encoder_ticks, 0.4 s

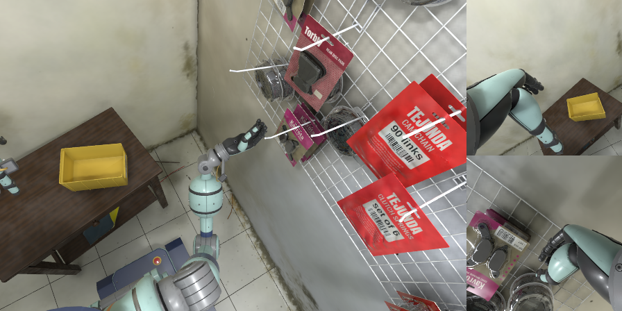R joints 12 13 27 117 96 56 53, 366 -613 470, 2 -50 87, 1 -87 -50, 16, tips 15 32 124, 21 62 125, 4 62 125, -12 63 122. L joints 143 16 -90 85 -76 96 -111, 454 0 675, 0 0 -100, -100 0 0, 96, tips 15 12 123, 21 -106 124, 4 -106 125, -13 -107 122. Torso joints 396. Camera 77 -236 1282, 28 -29 -92, -49 -86 12
2181,2191,2360,3380,3145,2686,2646,16,15,32,124,21,62,125,4,62,125,-12,63,122,3679,2234,1027,3013,1188,3140,787,96,15,12,123,21,-106,124,4,-106,125,-13,-107,122,396

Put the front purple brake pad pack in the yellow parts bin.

2189,2186,2369,3369,3141,2696,2649,15,15,31,125,21,62,126,4,62,126,-12,63,122,3678,2234,1027,3012,1187,3140,787,96,15,12,123,21,-106,124,4,-106,125,-13,-107,122,396
